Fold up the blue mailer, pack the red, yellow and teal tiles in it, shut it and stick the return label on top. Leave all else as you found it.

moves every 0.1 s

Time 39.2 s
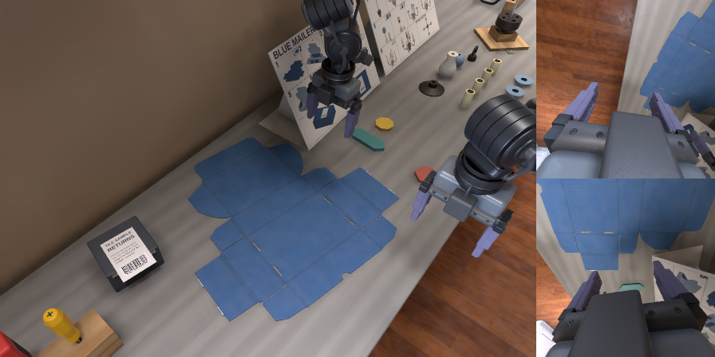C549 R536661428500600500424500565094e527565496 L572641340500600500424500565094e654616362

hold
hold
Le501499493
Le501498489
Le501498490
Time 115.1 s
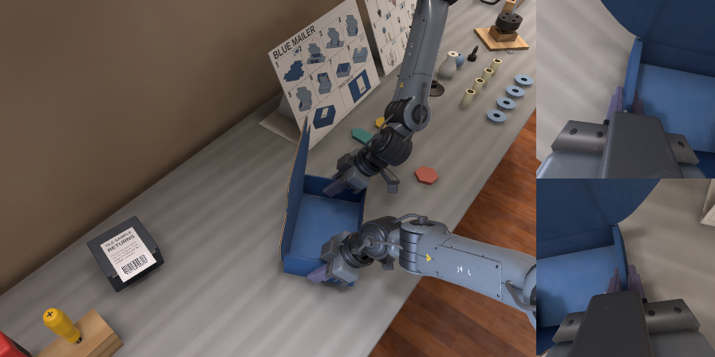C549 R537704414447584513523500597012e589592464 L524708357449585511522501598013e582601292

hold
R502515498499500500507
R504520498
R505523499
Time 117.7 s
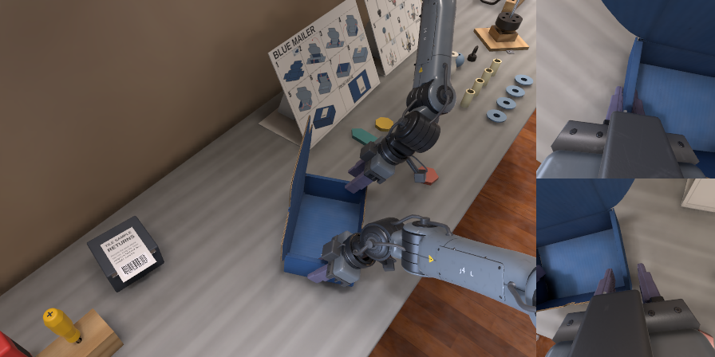C549 R552691411453587512528501596049e592589472 L524708357448584512523500597013e582601291

R509473514496509493528 L500503499
R496485528495509492500 L501502504
R489495540495508492500 L501501509
R497501547495508492500 L502500514501501501500
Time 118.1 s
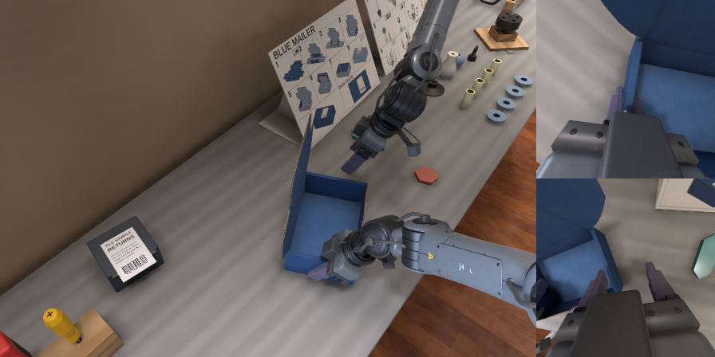C549 R550685422464593512539503592070e604585484 L525708358448584512523501597013e583601293

R509504548495509492500e527488520 L501499515
R519506546495509491500e522486519 L502498513500501500500
R524507545495509491500e520485518 L501498512500501500515
R527508545495509491500 L500499507
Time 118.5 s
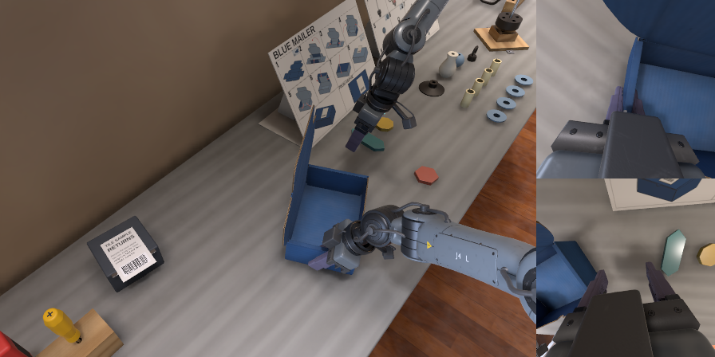C549 R557687443478597509552504585070e615579493 L525707364447584513524500597013e582602296

R528509545496508491500
R528509545496508491500
R527511542495509491500
R520521531495509492500e499498502 L500500500
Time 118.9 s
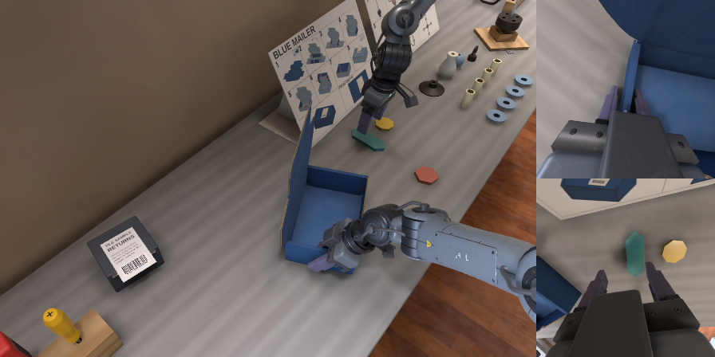C549 R571692464494600503565502576070e621573499 L525707365447584513524500597028e582602297

R512531517496508492500
R505523506497505495500
R501508501
hold
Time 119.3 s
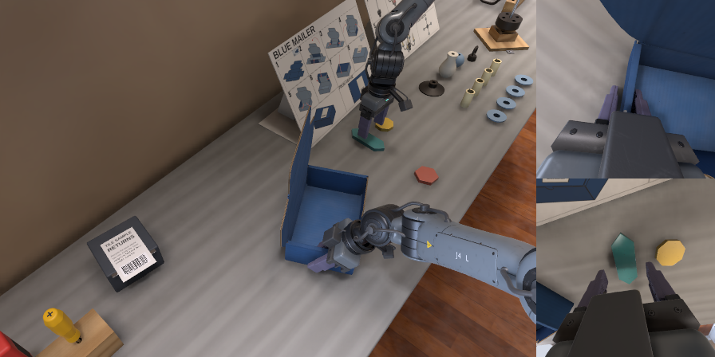C549 R573700467500600500569500572070e619576496 L525707364447584513524500597028e582602296

hold
hold
hold
R499500500 L500501501
R498500500
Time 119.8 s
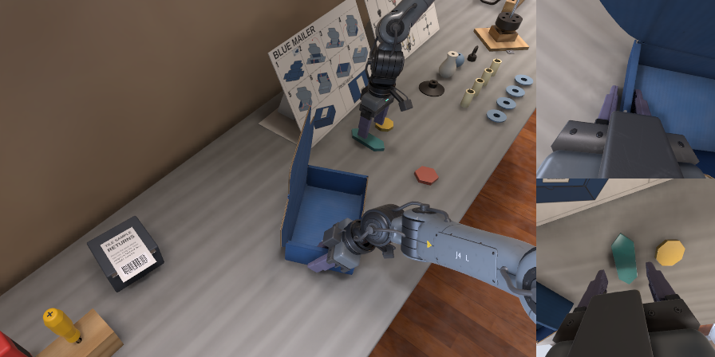C549 R573700467500600500569500572070e619576496 L525707364447584513524500597028e582602296

hold
hold
R500501500
hold
R500506500 L506491499
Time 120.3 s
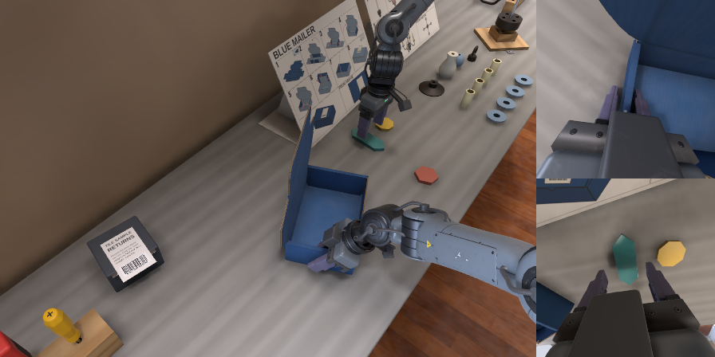C549 R572700467500600500569500572070e619576496 L525706365447584513524500597028e582602297

R500514500500501500500 L516474496
R501521498500502500500 L525464492499500497500e509492468
R500523498500503500500 L528462491498500492500e506490467
R499519500500502500460 L524467487497500488540
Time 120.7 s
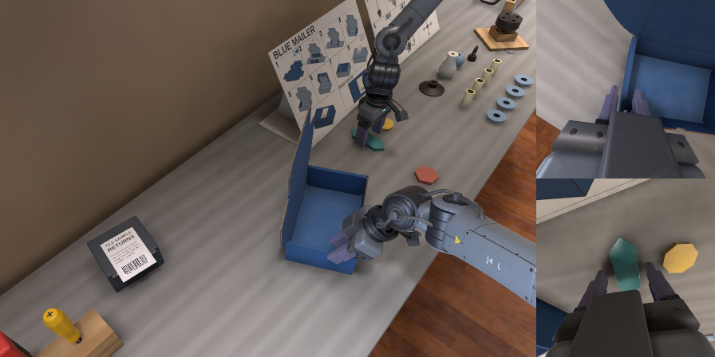C549 R572709467500600500571500570070e617580491 L536691361454588512525500597028e586599284

R499511501500501500460 L517475479496500485540
R500505500500500500460 L509484467496500483540
L502491457496500483540
R500501499500500500460 L498496451495500484533
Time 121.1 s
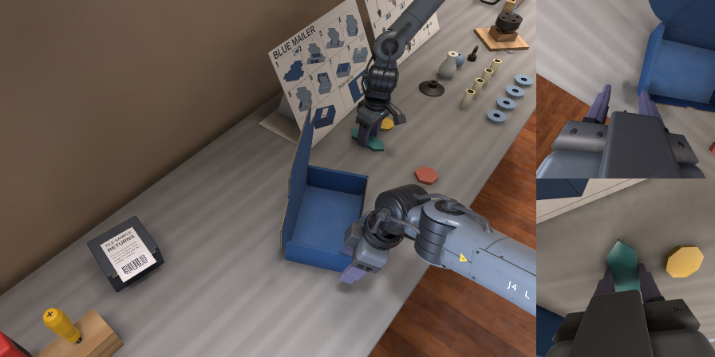C549 R572711467500600500572500570044e616582490 L539685346477597506525500597058e592594273

R500500499500500500460 L497497451495500484500
R500500500500500500490 L499498461497500487500
R500500500500500500490 L501500480499500493500
R500500500500500500490
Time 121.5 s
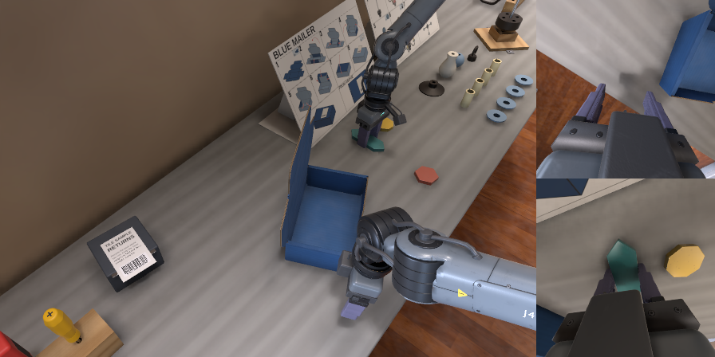C549 R572711467500600500572500570043e616582489 L539684333491600502524500597070e603594276

L499500501
hold
hold
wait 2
R498481496500499500500
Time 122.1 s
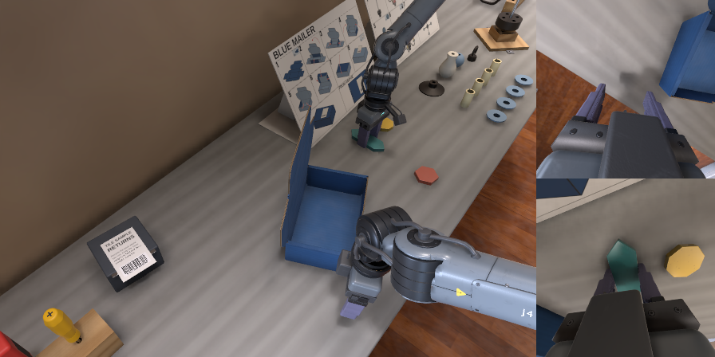C549 R572710466500600500572500570043e616582489 L539684333491600502524500597070e603594276

R494463489500498500500
R488463478501495500500
R483472464500493500500e489500500
R479476455500492500500e483506493
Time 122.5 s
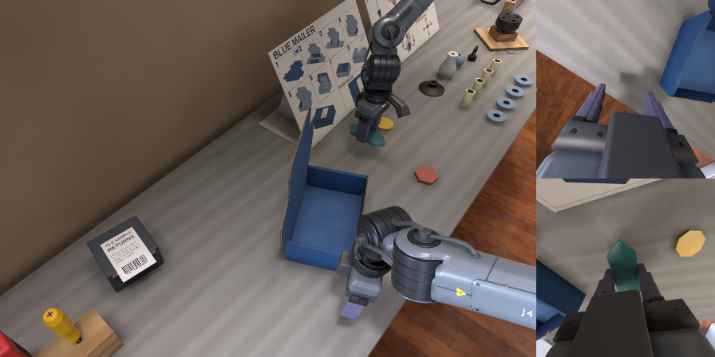C549 R566695454499600500566500575043e616579493 L539684333491600502525500597070e603594276

R479477457500491500500e481509488
R480480457500491499500e480512484
R479483456500491499500e478514480
R478488455500491500500e476516476
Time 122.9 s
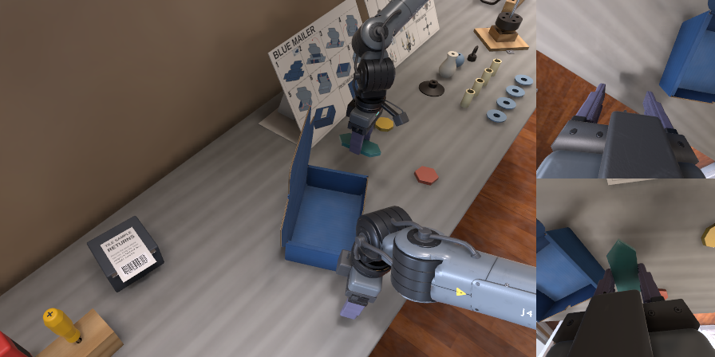C549 R557687435500600500555500584043e607584487 L539684333491600502525500597070e603594276

R477492454500492500500e474516472
R478496453500492500500e472515468
R477498452500491500500e471513465
R477500453500491500500e471511463
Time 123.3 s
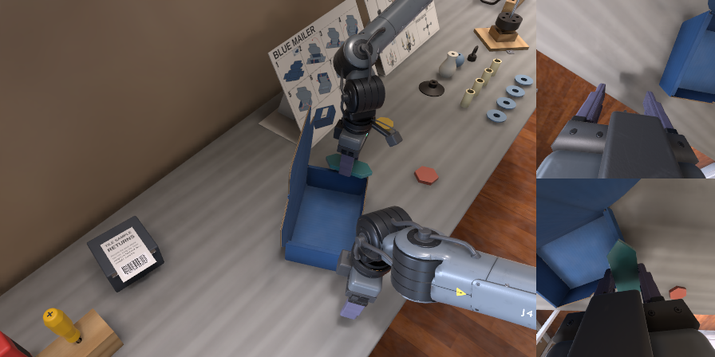C549 R549686417500600500545500590043e595590473 L539684333491600502524500597070e603594276

R477500453500492500500e471509461
R477500452500491500500e472505460
R477500453500491500500e472502459
R479504457500492500500e475499460
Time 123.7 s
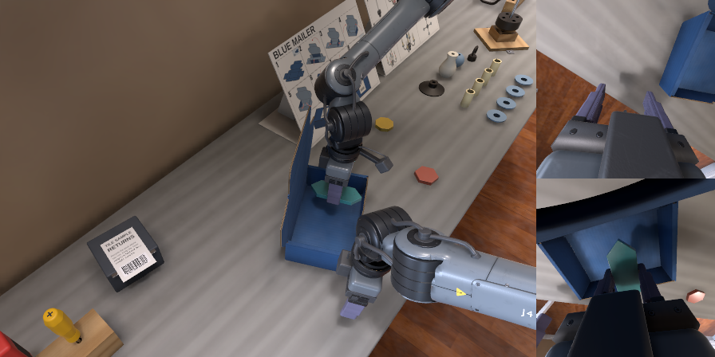C549 R537686394500600500531500595043e582593455 L539684333491600502524500597070e603594276

R482511462500494500500e478498462
R488522472499496500500e484497467
R492534483499497500500
R497544494
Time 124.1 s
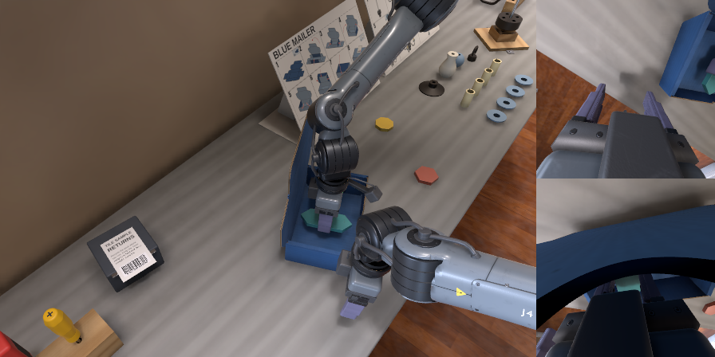C549 R533695384501600500525500597043e575591439 L539684333491600502525500597070e603594276

R499547499
R500534501500500501500
R500517501500500501513
R500507501
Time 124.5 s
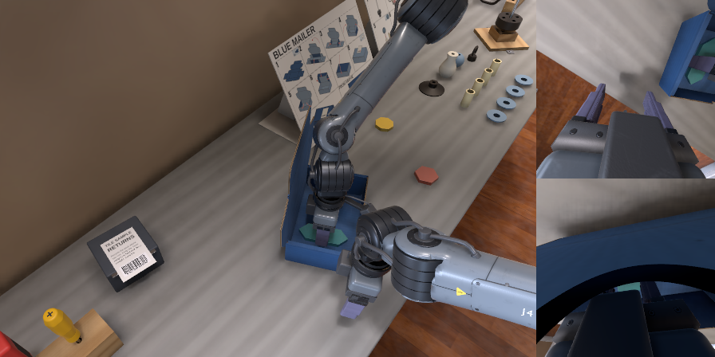C549 R532709383500600500524500597043e574591427 L539684333491600502525500597070e603594276

hold
hold
hold
hold
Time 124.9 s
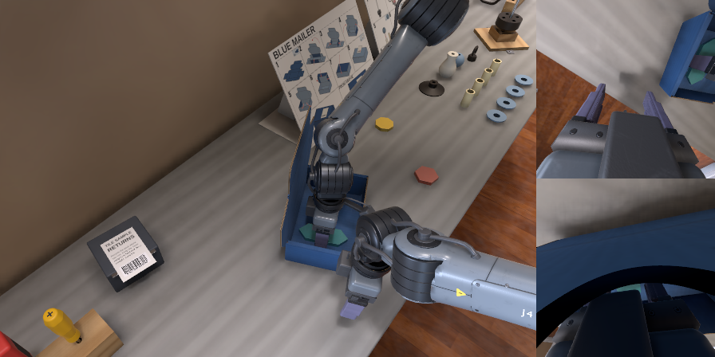C549 R532711383500600500525500597056e574591425 L539684333491600502525500597070e603594276

hold
hold
hold
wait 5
R501479500e497500524
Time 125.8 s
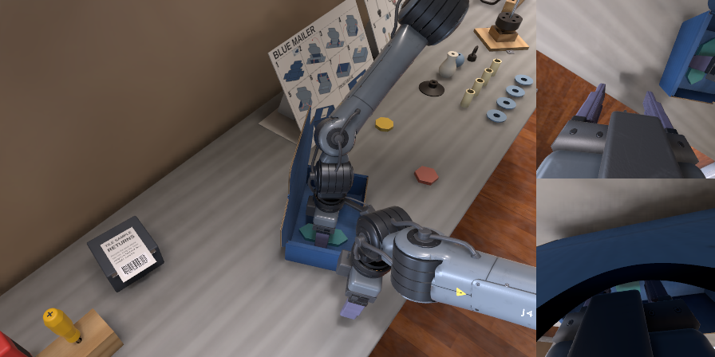C549 R532711383500600500525500597056e574591426 L539684333491600502525500597070e603594276

R501458500e498500542
R500450505501499500500e500499541
R502453506500498500523
R508466516500498500500
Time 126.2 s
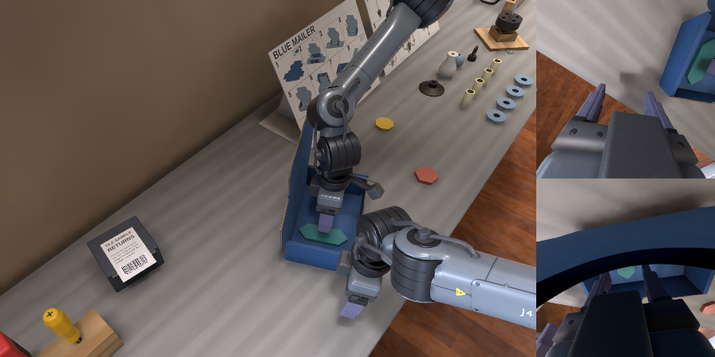C549 R533691384499600500523500597056e574591443 L538684333491600502525500597070e603594276

R516481530500498500500
R522492540500498499500
R525497544500498499500e520496543
R525499546500498500500e521493544
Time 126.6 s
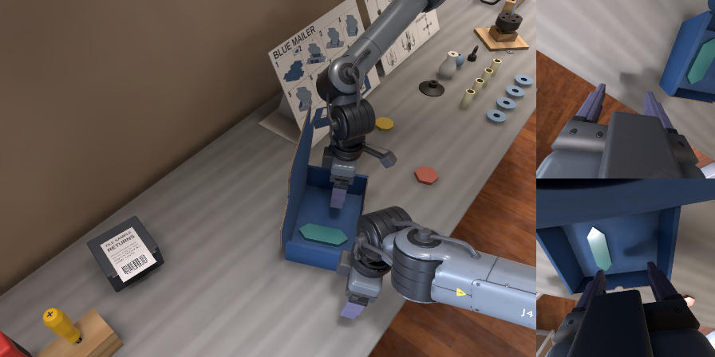C549 R540686397500600500521500598075e582591460 L539684333492600502525500597070e603594276

R525500546501498500500e523491543
R526500546500498500500e524489541
R525499545500497500500
R525500546
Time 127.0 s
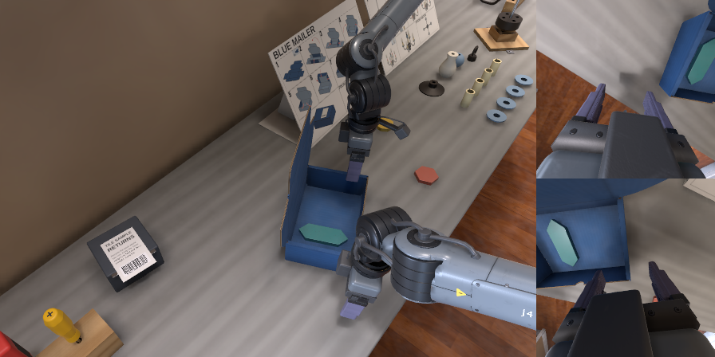C549 R552685420499600500517500599079e593586479 L539684333491600502525500597070e603594276

R525501545500498499500
R525502545500498499500
R524503545500498500500e523478530
R525505545500498500500e522477528
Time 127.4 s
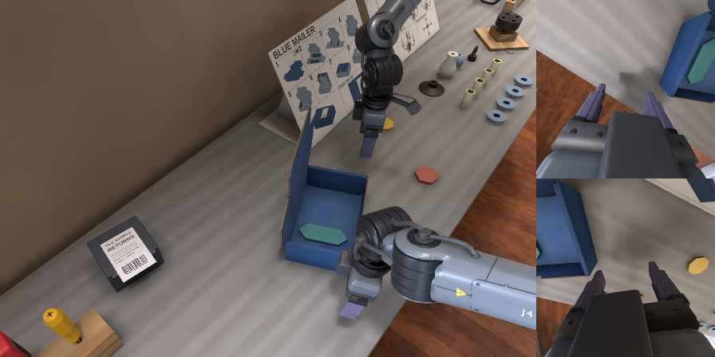C549 R562686437500600500514500599079e604577493 L539684333491600502525500597070e603594276

R525505545500498500500e522478524
R525505544500498500500e523478521
R525506545500497500500e521478518
R525506545
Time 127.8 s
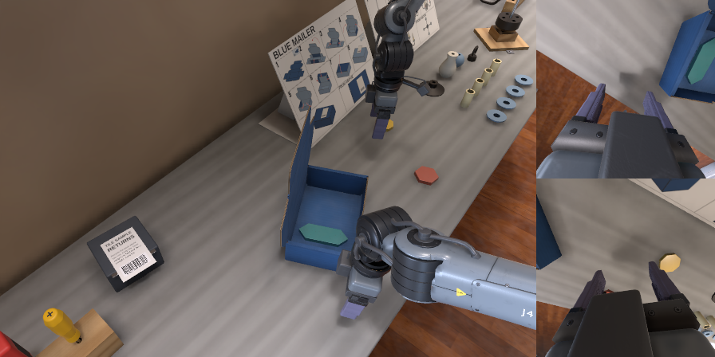C549 R574689460500600500510500599079e613568502 L539684333492600502524500597070e603594276

R525505545500498500500
R525505545500498500500
R523507543500498500500
R518519532500498500500
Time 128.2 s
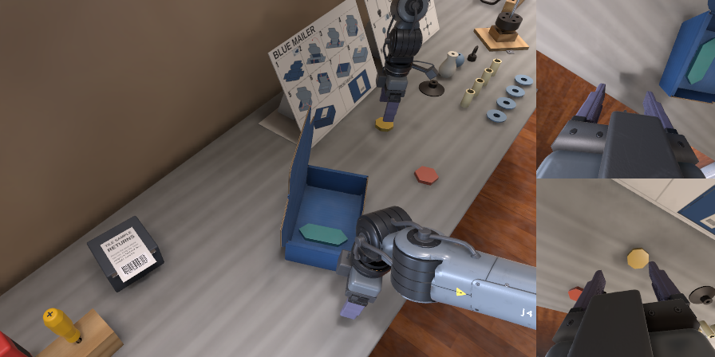C549 R585691479500600500507500600079e621560507 L539684333491600502525500597070e603594276

R511530519500498500500
R504523507
hold
R500500501
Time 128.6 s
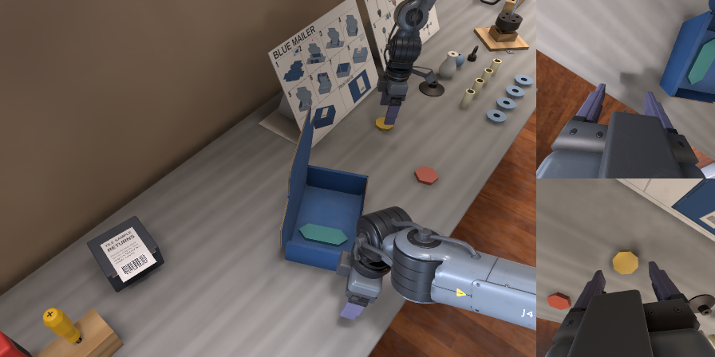C549 R588700484500600500505500600079e620564505 L539684333491600502524500597070e603594276

hold
hold
hold
R500510499500502500500
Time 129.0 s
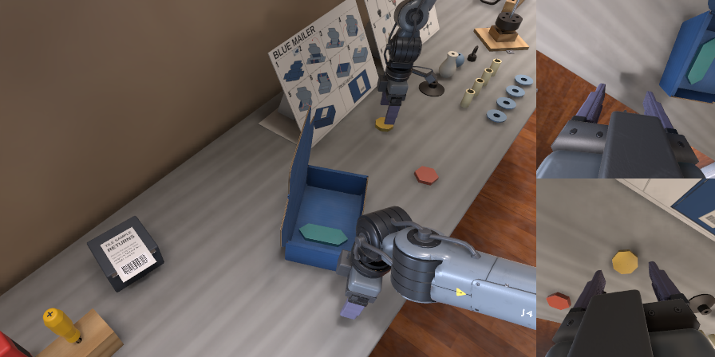C549 R588700484500600500505500600079e620564505 L539684333491600502525500597070e603594276

R500520499500505500500
R501523497500507500500e493516489
R501521499500507500460
R500515500500504501460
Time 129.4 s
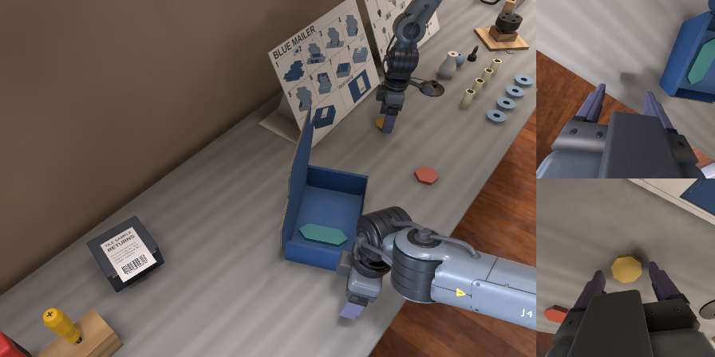C549 R588709484500600500514500599079e618571500 L539684333491600502525500597070e603594276

R500508500500501500460
hold
R499501500500500500460
R500500500500500500460
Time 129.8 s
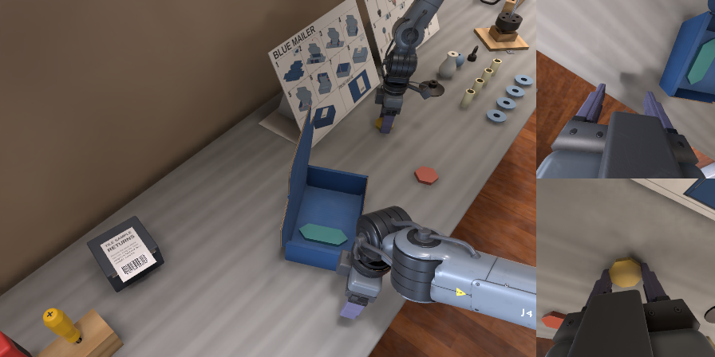C549 R588711484500600500515500599053e617573499 L539684333491600502525500597070e603594276

R500500500500500500490
R500500500500500500490
R500500500500500500490
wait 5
R497482495
R494465487
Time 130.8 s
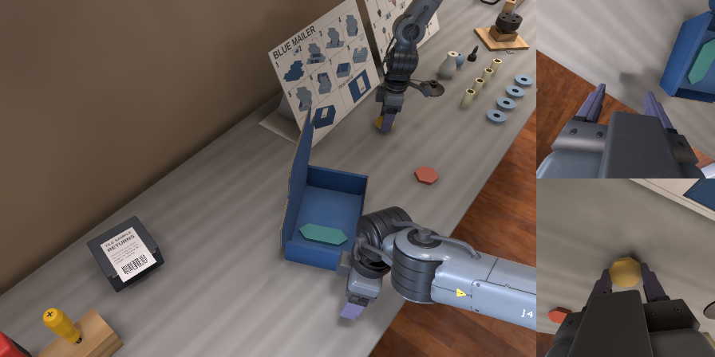C549 R587706482500600500515500599053e618571500 L539684333491600502525500597070e603594276

R487467475500501500500
R481478461500502500500
R477484453e488507495
R478485454500501500500e485510493
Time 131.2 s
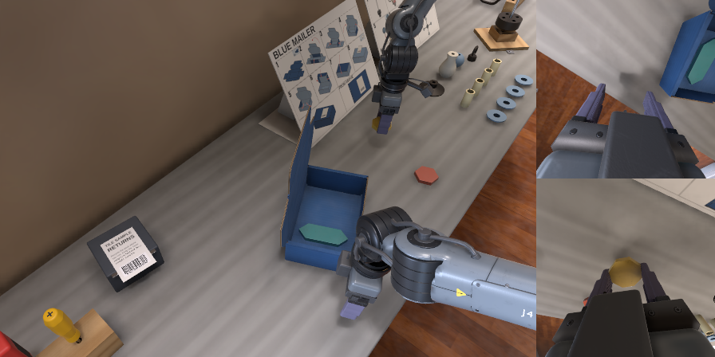C549 R581697468500600500517500599053e617568502 L539684333491600502524500597070e603594276

R477484455500501500500e485512490
R478484454500502500500e484514487
R477485453e482516484
R478486454500501500500e480518482
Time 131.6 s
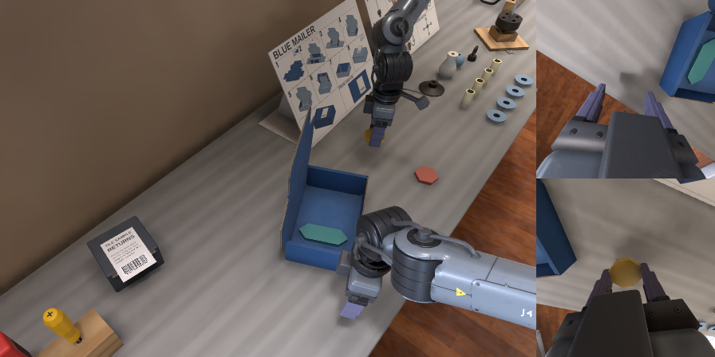C549 R571690448500600500519500598053e610574497 L539684333491600502524500597070e603594276

R478488454500502500500
R476491454
R477495453500501499500
R477497452500502500500
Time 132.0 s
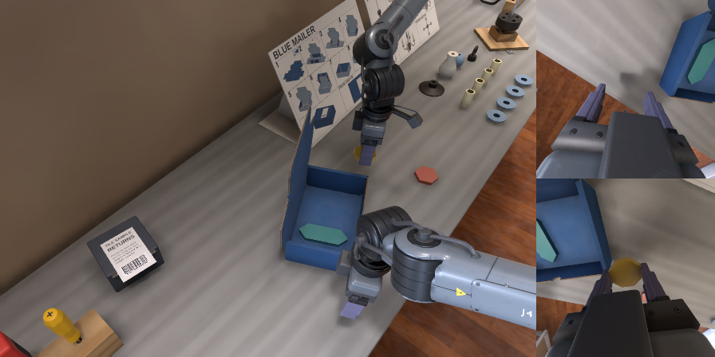C549 R559686425500600500522500598053e600584485 L539684333491600502525500597070e603594276

R477499452500502500500e474518463
R477501453e473515461
R477504457500501500500e477513461
R481510461e481510464
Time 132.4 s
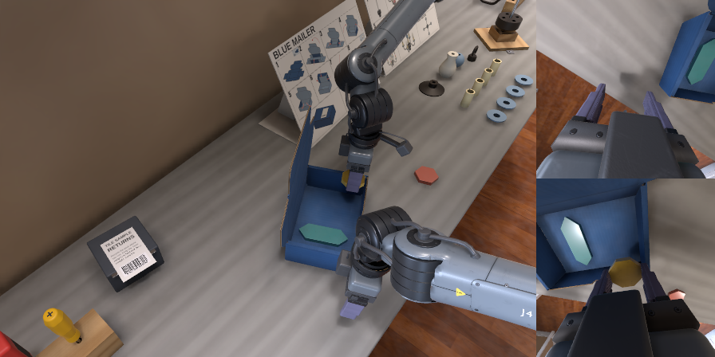C549 R549687405500600500524500597053e589591468 L538684333491600502524500597070e603594276

R487522472500501500500e485507470
R492534483e490505474
R497544493e493505476
R499548498e495505475
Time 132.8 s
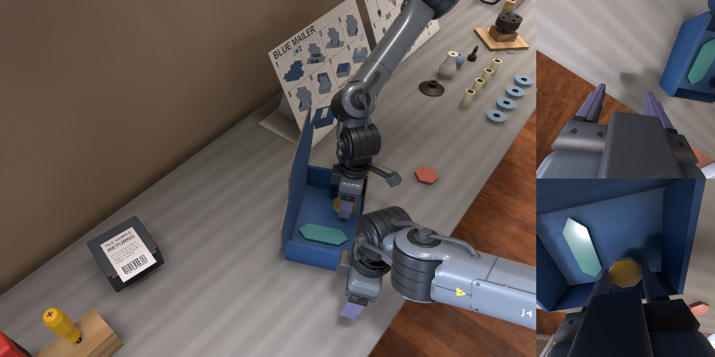C549 R547700398501600501525499597053e584593455 L539684333491600502525500597070e603594276

R500535501e497504482
R500517501500500501513e499501491
R500506501
hold
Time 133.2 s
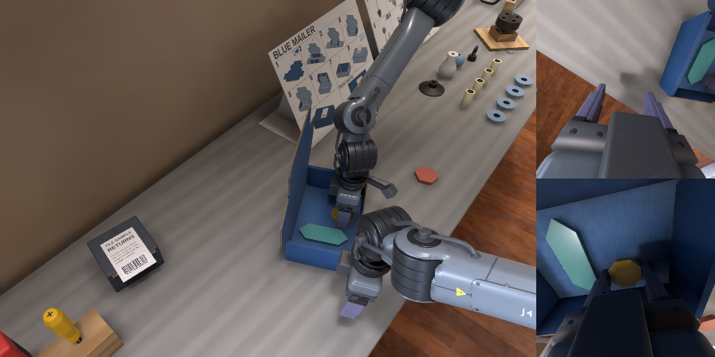C549 R546710398500600500525500597064e583594449 L539684333491600502524500597070e603594276

hold
R500500501
hold
hold
hold
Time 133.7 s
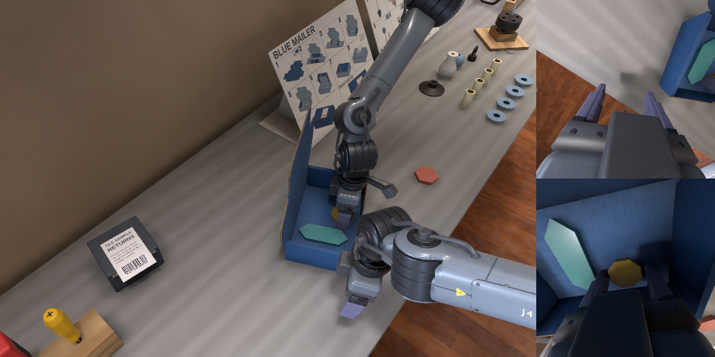C549 R546710398500600500525500597066e583595449 L539684333491600502525500597070e603594276

R500478500
R500457500
R500450502500501500500
R505454503500501500515e507496522
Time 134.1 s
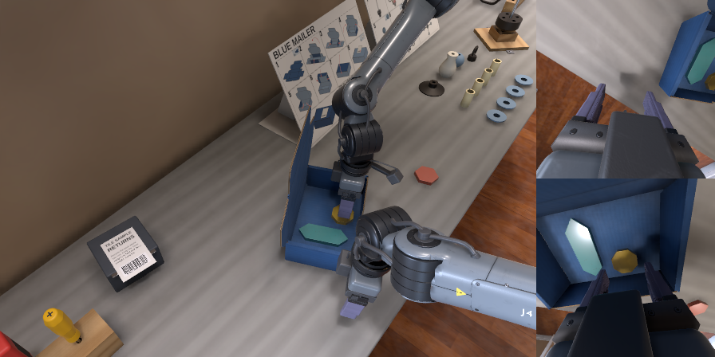C549 R547696398499600500525500597066e586593458 L538684333491600502525500597070e603594276

R517468509
R530482517500501499500
R541492522
R545497524500501500500
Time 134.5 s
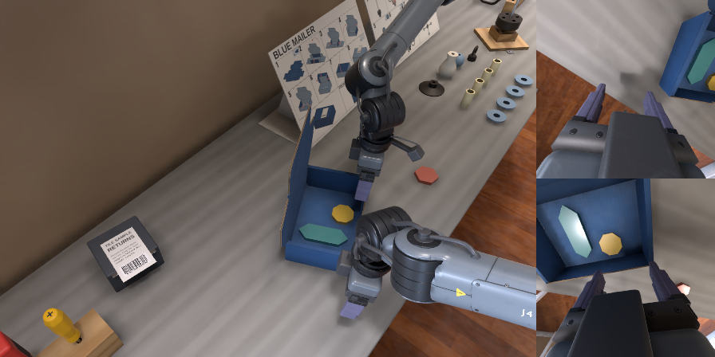C549 R556686403500600500526500596081e594592469 L538684333491600502525500597070e603594276

R545500524500501500500
R545501524e526486532
R545503524500501500500e524483531
R545505525e524482529
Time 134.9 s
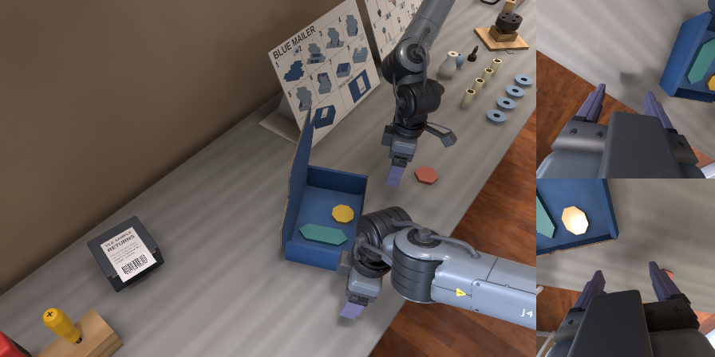C549 R578686415500600500528500596081e606586483 L538684333491600502524500597070e603594276

R545507524500501500500e523482526
R544509524
R544509524500501500500
R541511523
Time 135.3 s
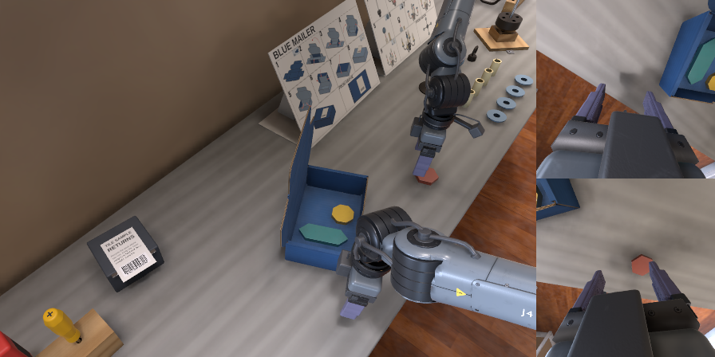C549 R597690426500600500529500596081e616579493 L539684333491600502525500597070e603594276

R530522517499501500500
R517531510
R506522502500501500500
hold
